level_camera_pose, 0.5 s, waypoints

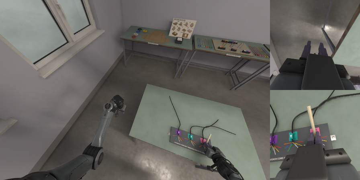R 559 814 68, 23 71 67, 94 0 -33, 8. L -126 799 330, 0 100 0, 95 0 -32, 30. Base. Camera 866, 0 81 59, 100 0 0
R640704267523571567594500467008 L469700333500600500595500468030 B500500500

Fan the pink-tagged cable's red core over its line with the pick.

R641704267512571570598500483000 L468700333
